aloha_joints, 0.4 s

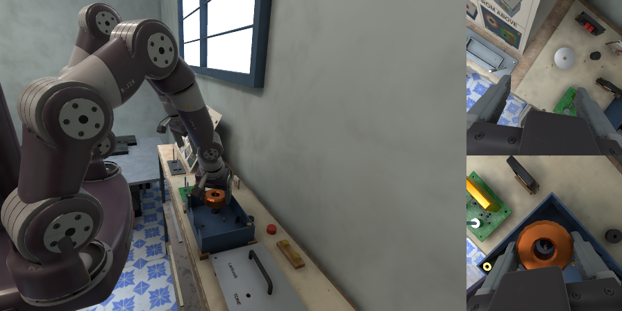R joints -31 17 27 106 43 14 -66, 401 62 924, 19 31 -93, 84 -54 -1, 76. L joints 24 1 12 130 1 20 -1, 367 324 1007, 29 12 -95, 41 -91 1, 94. Torso joints 682. Base. Camera 196 -556 1336, 36 85 -38, 93 -37 5
[0.419, 0.011, 0.204, 2.262, 0.024, 0.344, -0.010, 1.00, -0.546, 0.295, 0.465, 1.856, 0.743, 0.248, -1.152, 0.80, 0.682, 0.000, 0.000, 0.000]

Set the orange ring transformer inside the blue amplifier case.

[0.420, 0.010, 0.205, 2.264, 0.025, 0.342, -0.012, 1.00, -0.544, 0.257, 0.687, 1.722, 0.951, 0.208, -1.366, 0.69, 0.683, 0.000, 0.000, 0.000]
